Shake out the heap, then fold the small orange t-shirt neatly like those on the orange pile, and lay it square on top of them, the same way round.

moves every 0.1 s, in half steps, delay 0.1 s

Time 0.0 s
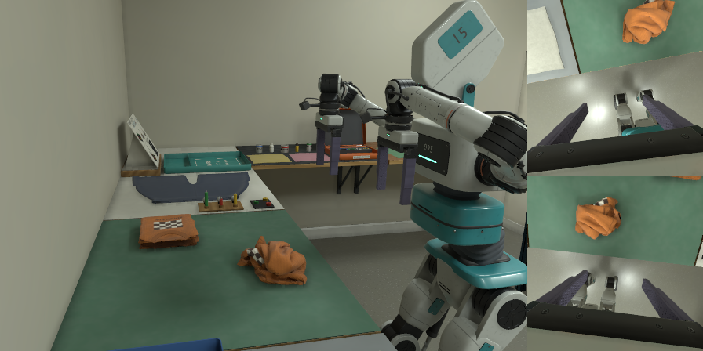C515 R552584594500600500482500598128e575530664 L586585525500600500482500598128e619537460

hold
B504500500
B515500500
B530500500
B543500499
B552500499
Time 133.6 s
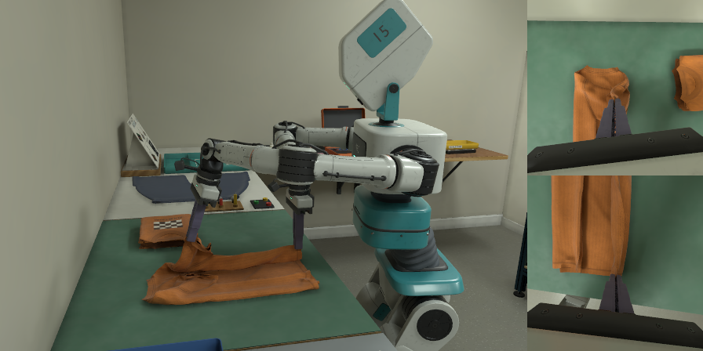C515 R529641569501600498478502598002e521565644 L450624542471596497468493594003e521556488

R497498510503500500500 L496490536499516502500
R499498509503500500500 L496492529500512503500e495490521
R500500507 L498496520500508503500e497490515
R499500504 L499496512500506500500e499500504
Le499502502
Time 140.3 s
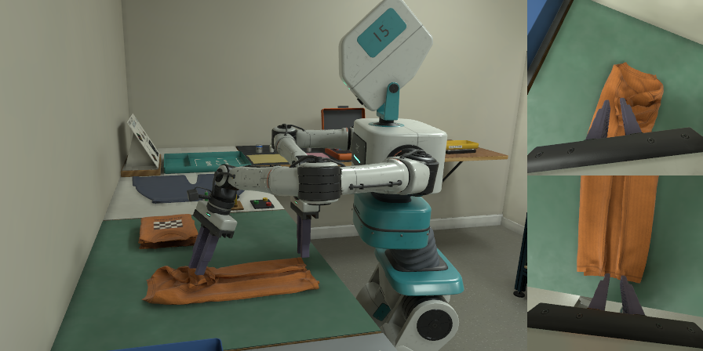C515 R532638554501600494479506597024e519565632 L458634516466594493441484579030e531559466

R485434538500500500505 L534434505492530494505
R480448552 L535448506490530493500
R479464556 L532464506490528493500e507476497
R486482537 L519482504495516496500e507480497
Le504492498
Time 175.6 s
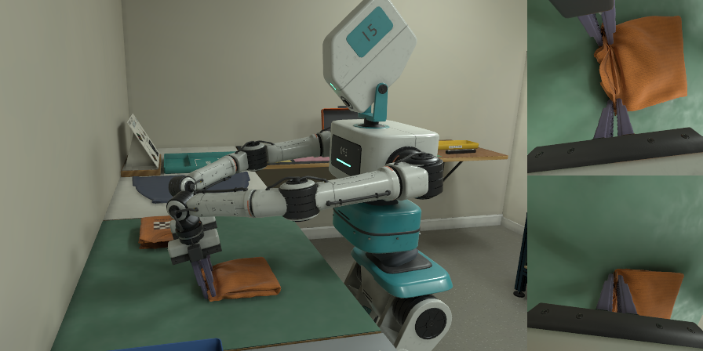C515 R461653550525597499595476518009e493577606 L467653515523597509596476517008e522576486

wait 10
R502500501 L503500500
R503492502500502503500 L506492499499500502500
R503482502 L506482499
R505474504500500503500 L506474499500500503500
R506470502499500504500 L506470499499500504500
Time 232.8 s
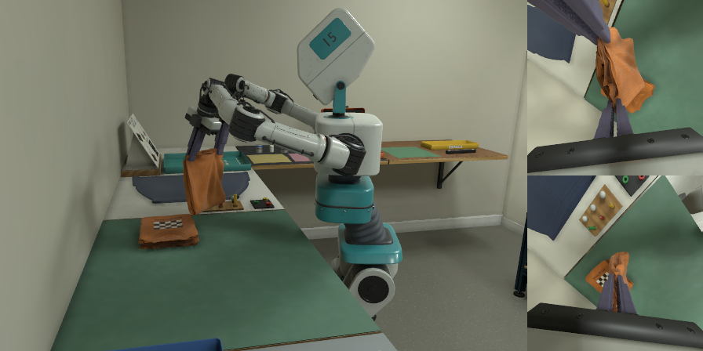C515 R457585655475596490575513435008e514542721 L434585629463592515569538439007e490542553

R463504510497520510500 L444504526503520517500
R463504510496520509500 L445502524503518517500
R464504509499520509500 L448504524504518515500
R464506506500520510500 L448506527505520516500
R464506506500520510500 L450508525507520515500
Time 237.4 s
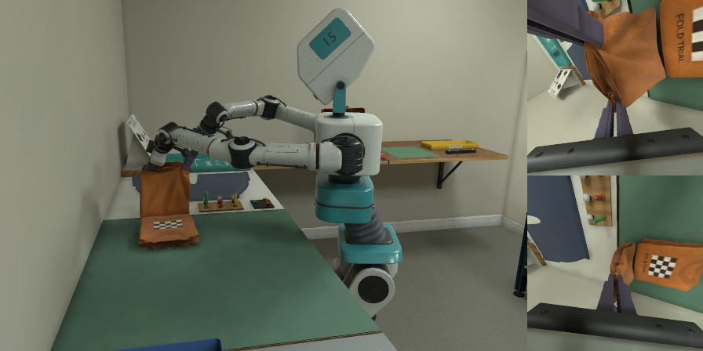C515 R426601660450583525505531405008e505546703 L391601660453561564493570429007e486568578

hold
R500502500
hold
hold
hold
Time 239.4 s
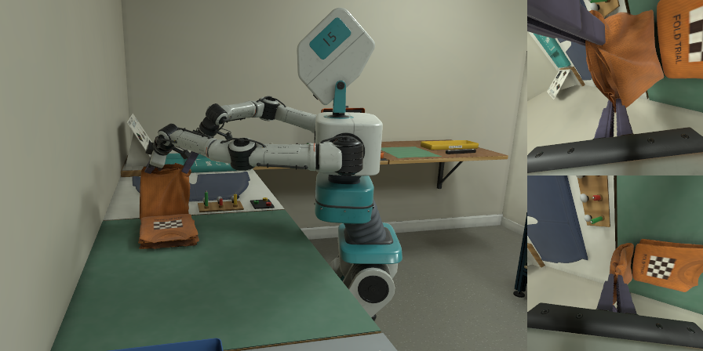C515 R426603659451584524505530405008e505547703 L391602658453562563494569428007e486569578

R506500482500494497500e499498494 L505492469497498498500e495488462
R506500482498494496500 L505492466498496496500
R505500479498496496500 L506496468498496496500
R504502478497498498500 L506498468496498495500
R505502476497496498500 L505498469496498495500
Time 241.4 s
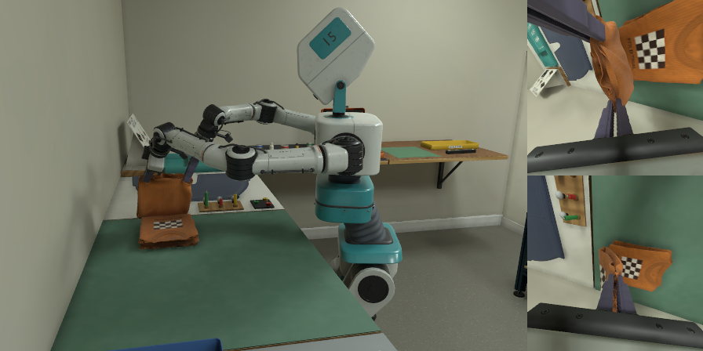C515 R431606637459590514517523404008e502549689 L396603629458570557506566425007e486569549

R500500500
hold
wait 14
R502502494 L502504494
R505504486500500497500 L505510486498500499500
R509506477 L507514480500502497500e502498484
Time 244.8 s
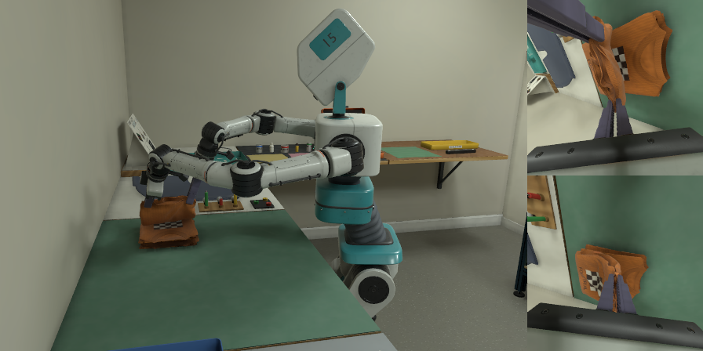C515 R436621618465593512520519404008e501557673 L402621610465575557510563423007e491577535

hold
hold
R501506496 L500506497
R501514491498498499500 L501512491501500498500
R499522487 L501520486501498498500
R502526484500498500500 L500526483501498498500
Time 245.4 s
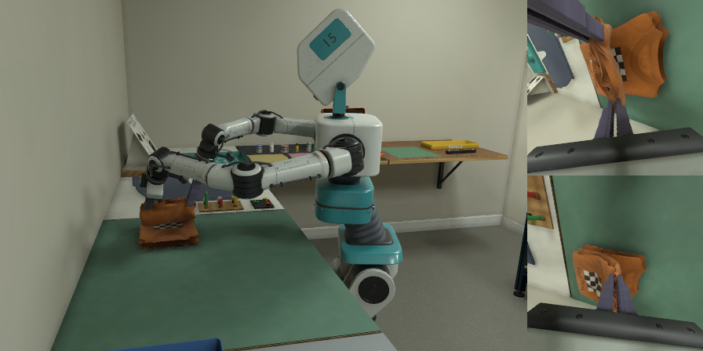C515 R436623617466593511520519404008e501558673 L402623608465574557511564424007e491578534

R503528482500498500500 L503530482
R500528483 L501528481
R500528483500498500500 L500530483501498498500
R501530486 L502532484
R502530487 L503530485
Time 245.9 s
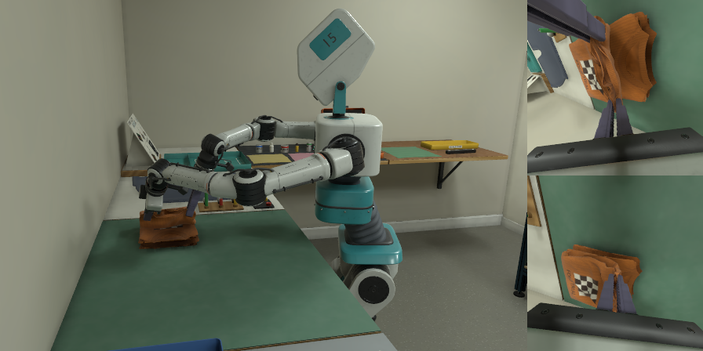C515 R437631612466593511522519404008e501562668 L402631603465574557513564424007e493582532

R502532487 L502530484e505506494
R502530487500498500500 L501532486
R501530488 L499532487500498500500
R500526493 L500526490
R501518496 L499518492497498500500
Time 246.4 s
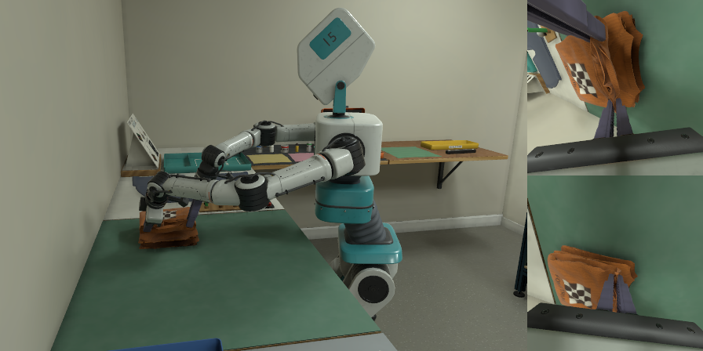C515 R437640609466593510523519405008e502567664 L403639600465574557513564425007e495585530

R501510498
R500506500498498499500 L500506500
hold
hold
L498506499
R500504500
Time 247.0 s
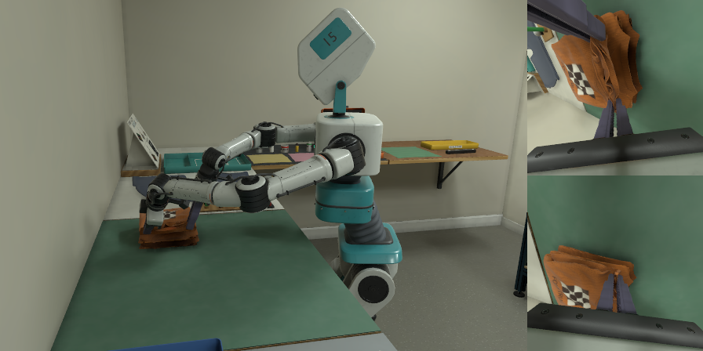C515 R437641608465593510524519405008e502568664 L403641599464574557513564424007e495586530

hold
hold
hold
R500502500500500500500 L500502500500500500500
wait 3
R500504500498502499508 L498506499498500499509
R500506500500502497519 L498508499497500498520
R501504498497500498500 L500506497494500498500
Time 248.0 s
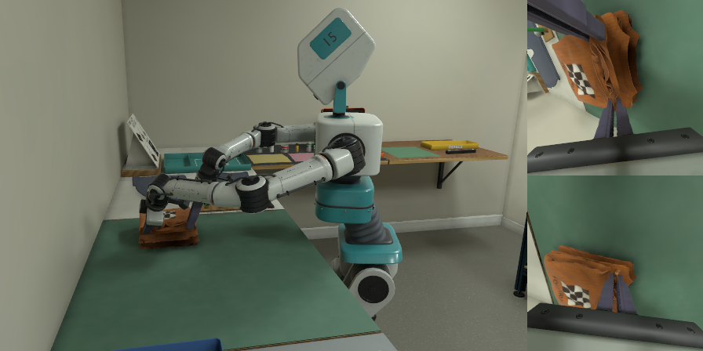C515 R437641608465593510523519405008e502568664 L403641599464574557513564425007e495586530

R500500493494500498518 L502502494491498496522
R500498490492500497500 L503506490488498496500
R501498488492498497510 L504508488486500495511
R501498488491498499500 L504506488486500495500
R501498488490498497504 L502508487485498494505
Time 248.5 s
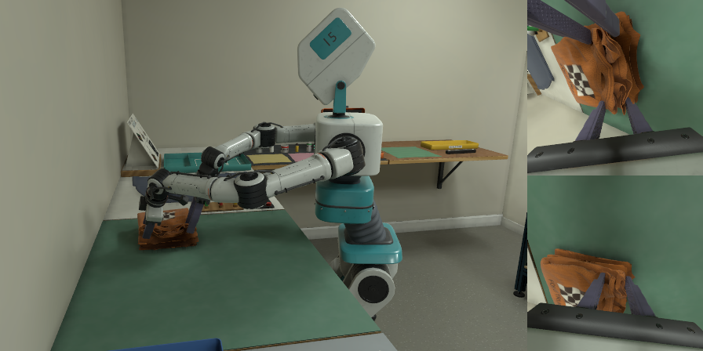C515 R438641606467594505524513404048e502569665 L403640598466579551515558420047e494583531

R502498487490498497500 L502506487485498497500
R501500488491498499500 L502506487487498498500
R501500491494500498500 L504504488490500497500
R502500494497500498500 L503504492492500497500
hold
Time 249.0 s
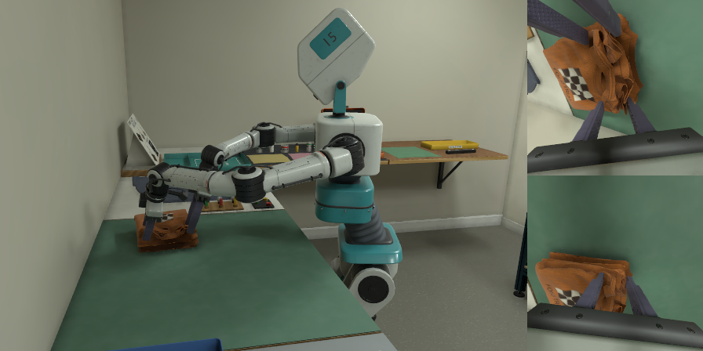C515 R438640603469595496525505403052e501569668 L404640595468585541518548414052e492580533

hold
hold
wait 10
R497498500496498499500 L501502498497500498500
R497496500494498498500 L501502498494498495500
R499496502492496497500 L502500501492496494500
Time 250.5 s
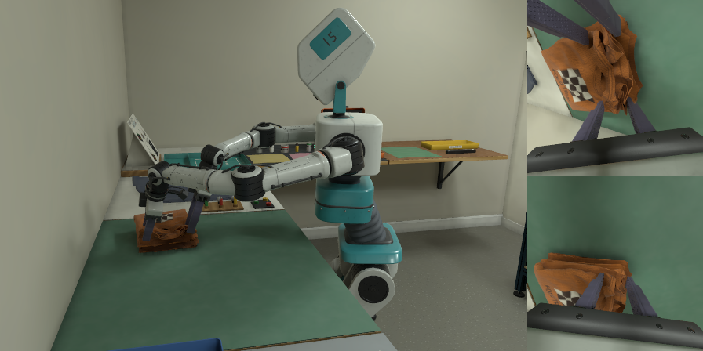C515 R438640603470595494526503404052e501569669 L404640594469587539519546413052e492580534

R499494502491496496500 L504498501489496495500
R498492503489496495500 L504498501488498493500
R497494500488494496500 L503496502488498493500
R497496498490494497500 L504496498489496495500
R497494493492498497500 L507500493492498497500
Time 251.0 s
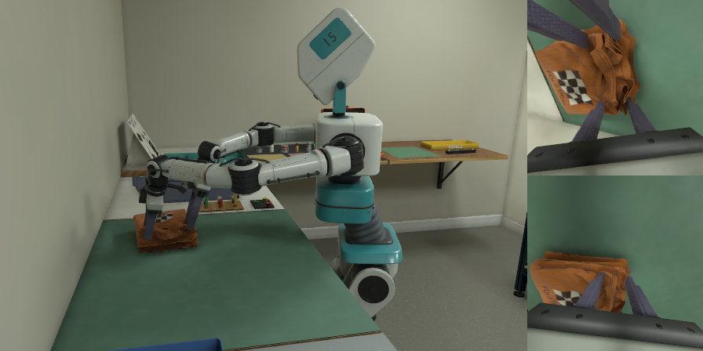C515 R438638603474595484530493405052e500570674 L405640594473592529524536410052e489576539

R498496486 L508500486497498498500
R500500480 L509502484
R502500480 L510502483
R504498481 L509500481
R504498481 L509500481
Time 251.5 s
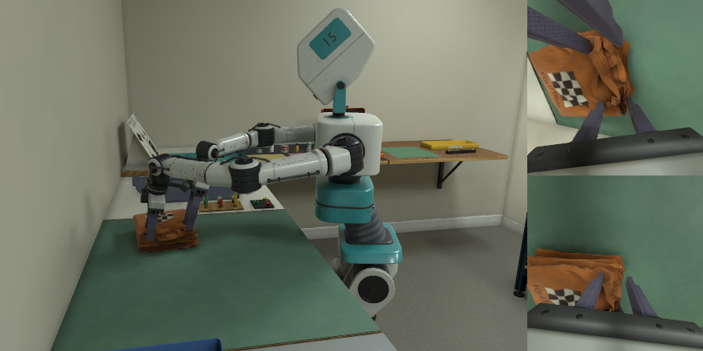C515 R438638599475595481531489406052e500571672 L407640591475593525526532409052e490576537

R504500481 L509500481
R505500484 L506500485
R503500490 L504500491
R502500494
L500500497
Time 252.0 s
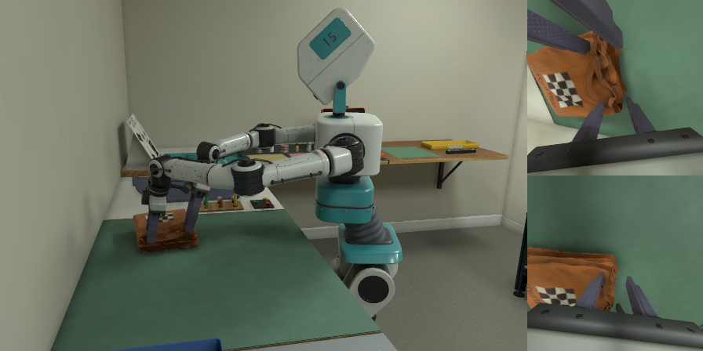C515 R439638595475595481531489405052e501570667 L409640586474593526526532409052e492576532

hold
hold
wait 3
R501500496498498499500 L502502497
R503500490496498499500 L504502491
R506500485493498500500 L505502484502500501500
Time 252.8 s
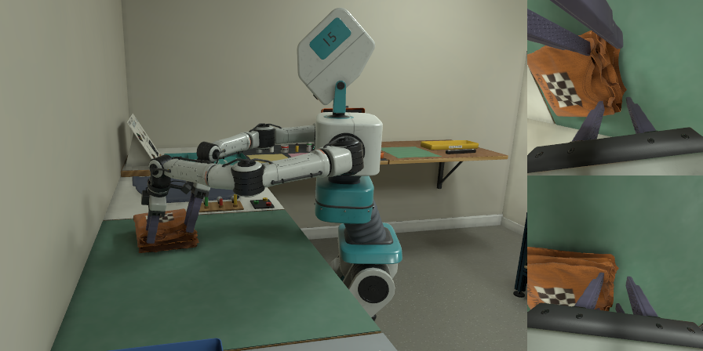C515 R439638594475595481531489406052e501571667 L409640586475593526526532409052e492576532

R506498482493498500500 L507502480
R505500479491498499500 L508502479502502501500e513494475
R506500478490500500500 L508502479
R507500480490500500500 L506502478502500501500
R508498479490498500500 L508502479
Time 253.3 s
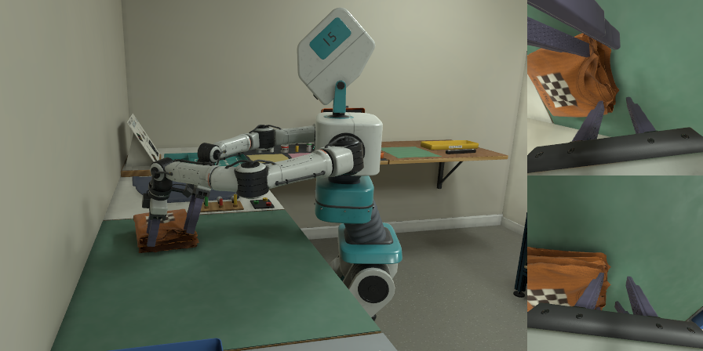C515 R440637589476593473532481407052e501572668 L411641580474593527525533409052e495576526

R508496479490498500500 L508500479
R507496480493500500500 L508500479503500500500
R507492480493500500500 L507496480
R509488481493498500500 L507492480
R507488488 L505490486
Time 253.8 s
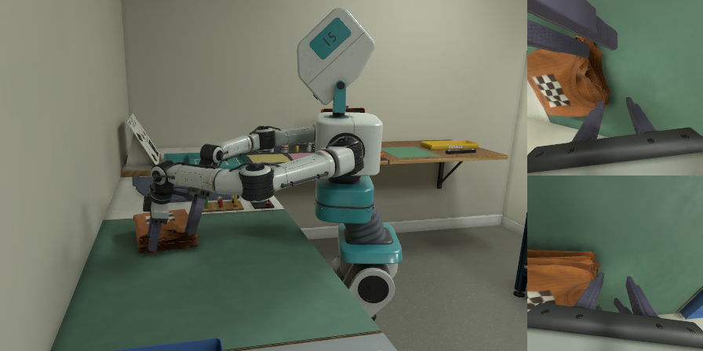C515 R443636583476591465533474409052e501573669 L413641574473592528525535410052e498576521

R504492491497500500500 L504492491
R502496494
R498498499498500499500 L501500498
R500500500
hold
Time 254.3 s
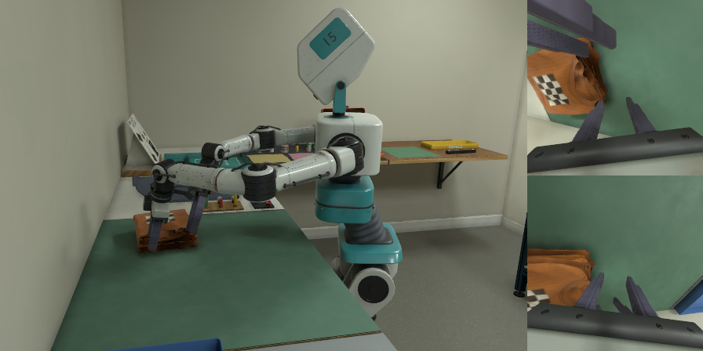C515 R443634581477590462534471410052e501573669 L414639572473592528525535410052e499576519

R500498500502500501506 L500502500500500500487
R505488504 L494504501
R512478507503502502519 L486508502497502500463
R518464513508502503500 L478514504494502498500
R523456516509502501508 L473518503492502497490
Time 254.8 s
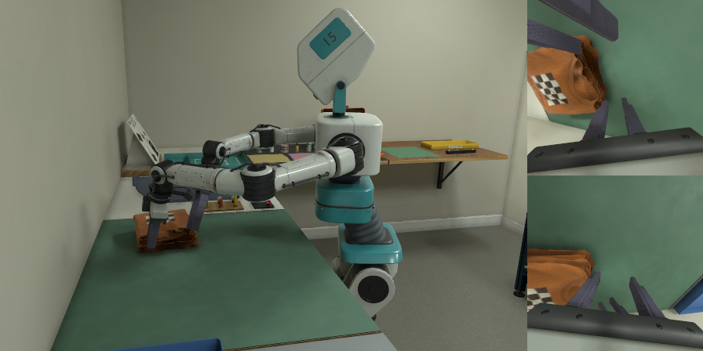C515 R445632582476590464533473410071e501571671 L413640572474592528524535409021e498576521

R520458530509502504500 L478518506494502498500
R517462542508504506509 L487518508494500501497
R516464546508504506500 L491518509494500501500
R516464546511502505509 L490518510496500499494
R516464546511504505500 L491518509
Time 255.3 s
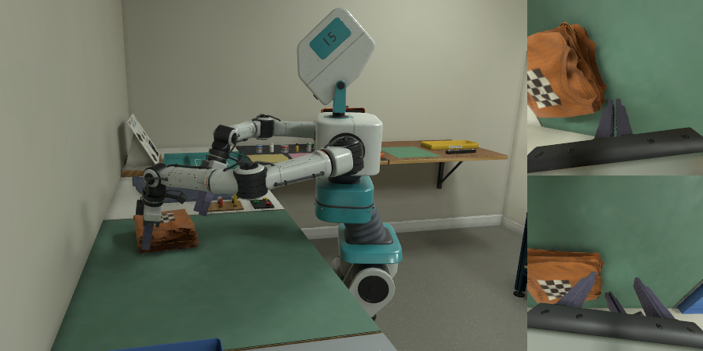C515 R450620591470591472532482407088e500562679 L408645574475594523524529407006e493577529

R516466546508504506507 L491518509497502500500
R512470548508504506500 L493516510497502500500
R507472552508504506507 L496512509
R504476555506504505500 L497510508498500499500
R505480558506504505506 L497508508
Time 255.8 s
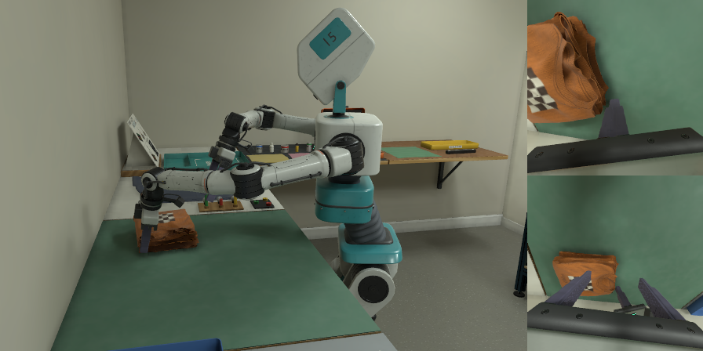C515 R454611605463591481529492405111e501554689 L406649577476595521523527406000e491579535

R504480560508504506500 L497506508
R504480555508504506503 L500506507
R503484544506504502500 L500506507
R502488531504504501500
R501494516 L499502502
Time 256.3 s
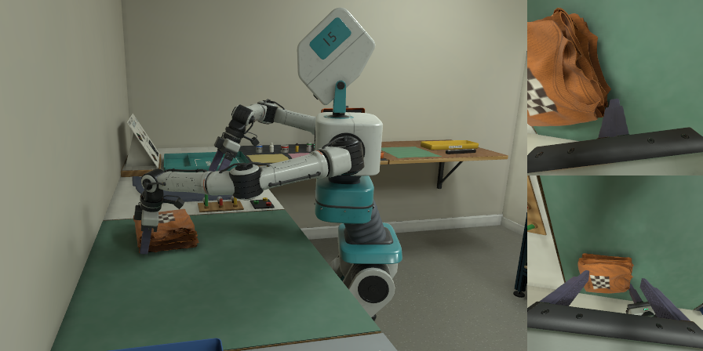C515 R455605620458590488526499403120e503550700 L405651579477595521523526406000e490580537

hold
hold
hold
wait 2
L499502502
L498502506
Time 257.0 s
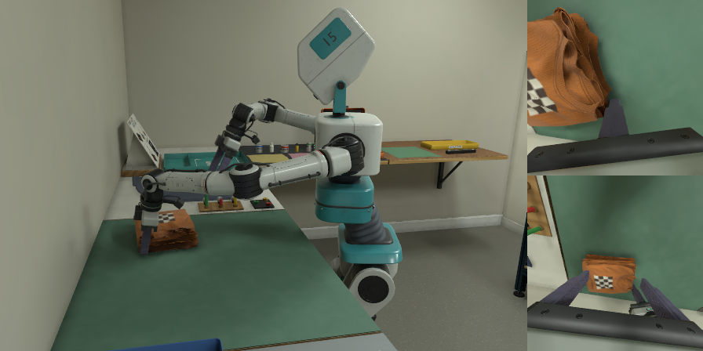C515 R455605622458590489525500403120e504549701 L405651579477595521523526406000e490580538

L499502509
L499502512
L499502512
L499502512
L499502512
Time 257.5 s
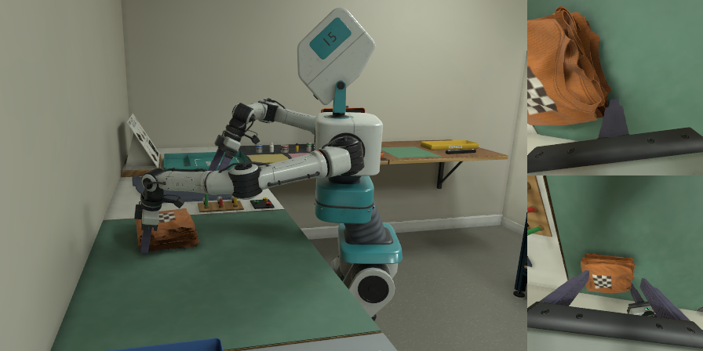C515 R455605622458590489525500403120e504549701 L405651581477595520523526406000e490580539

L499502512
L499502512
hold
L499502504
hold
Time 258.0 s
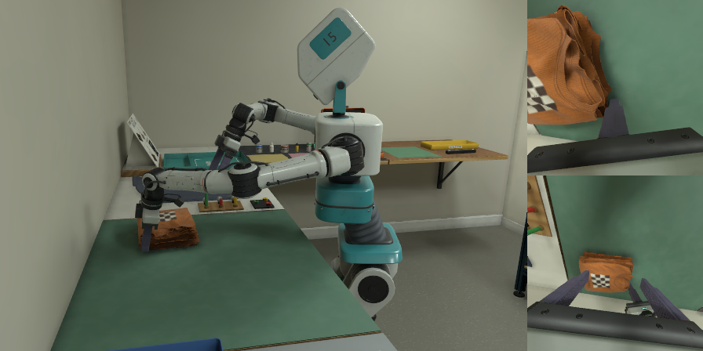C515 R455605622458590489525500403120e504549701 L405651583477595520523526406000e489580541

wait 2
L500502507500498500500
L499502512
L499504514
L499504512
L500504507
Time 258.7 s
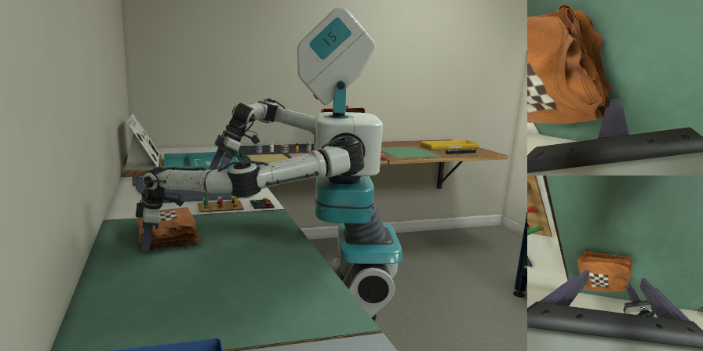C515 R455605622458590489525500403120e504549701 L404651585476595520524526406000e489580542

hold
hold
hold
L503500485
L508492469500502500510
R500500500 L515474456e512480452
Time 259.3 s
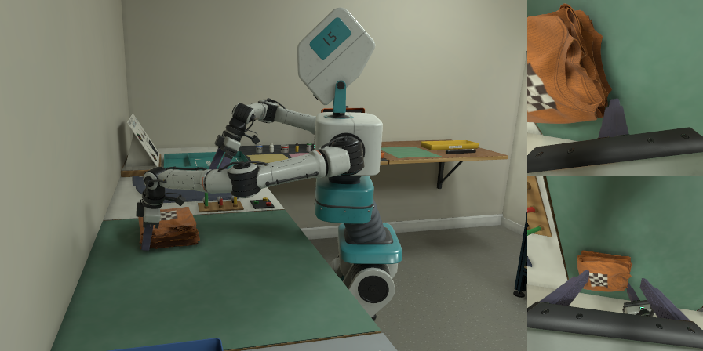C515 R455605622458590489525500403120e504549701 L405651585476595520524526406000e489580542

L521454454500500500524
L526446454
L529444460499498502536
L535442466501498506500
L538442471503496507519
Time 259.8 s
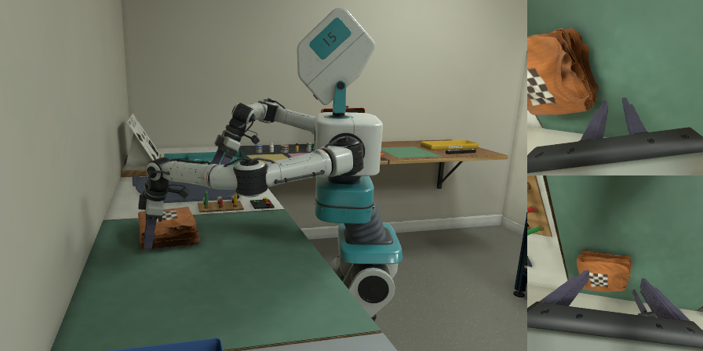C515 R455605622458590489525500403120e504549701 L411640573475595520524526406044e495574526

L540442475503496507500
L539444477501496508519
L542444476501494508500
L545444476501494508516
L550452479501496508500
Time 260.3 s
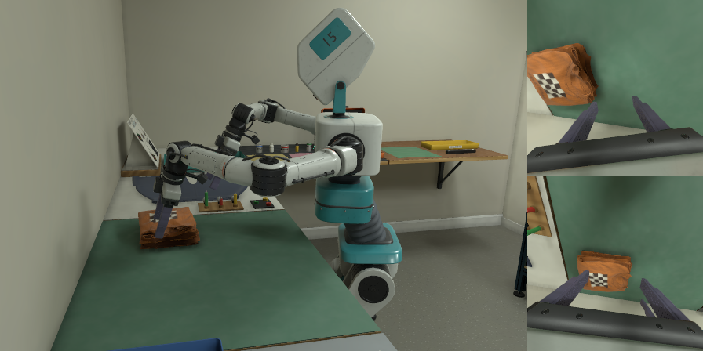C515 R455605622458590489525500403120e504549701 L422623566466592520525529408082e506569510

L555456483501496508515
L558458485500496510500
L558460485500496510507e553484464
L545468489500498507500
L533478492500498503500
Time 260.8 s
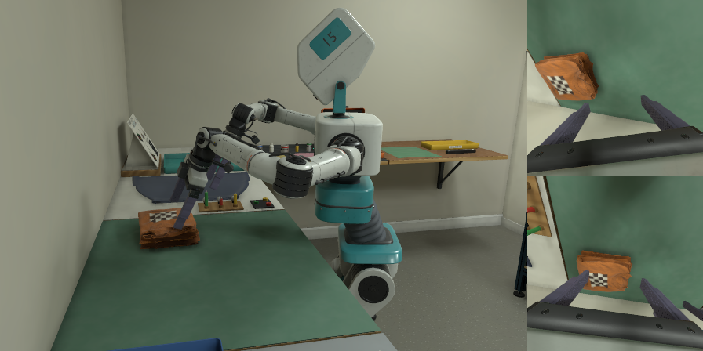C515 R455605622458590489525500403120e504549701 L437611561456588519526533409120e521565498

L517490497
L504498501500500500500
L500500500
hold
hold
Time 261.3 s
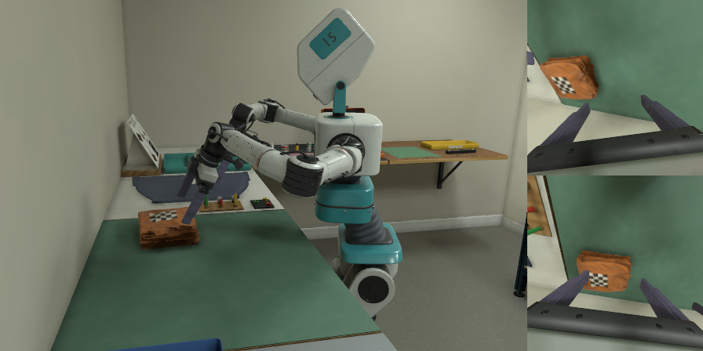C515 R455605622458590489525500403120e504549701 L442608560454587518526533409120e525565495

hold
hold
hold
hold
hold
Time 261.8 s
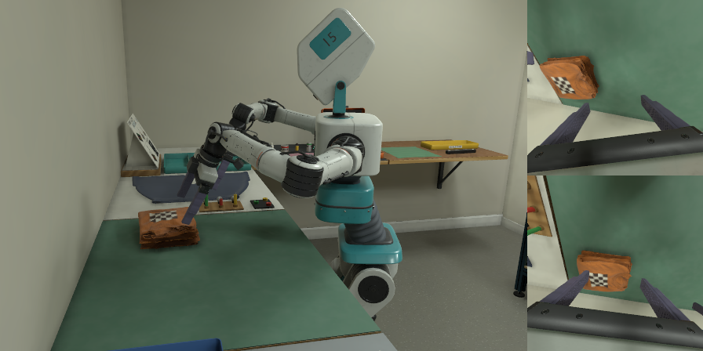C515 R455605622458590489525500403120e504549701 L442608560454587518527533409120e525565495

hold
hold
hold
hold
hold
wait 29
done
